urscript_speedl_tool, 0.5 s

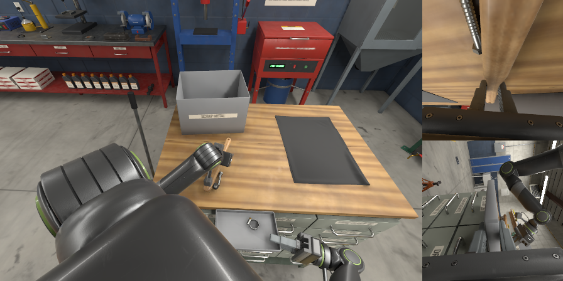R 193 635 172, -95 1 30, -1 -100 1, 20. L 41 583 470, 25 74 62, -93 0 37, 19. Camera 1619, 0 73 69, 100 0 0

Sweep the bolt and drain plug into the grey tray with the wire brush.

speedl(in_tool([0.000, 0.000, 0.000, 0.00, 0.00, 0.00]), a=5) # right
rq_move(254) # right
speedl(in_tool([0.000, -0.035, 0.000, 0.11, -0.01, 0.13]), a=5) # left
rq_move(255) # left
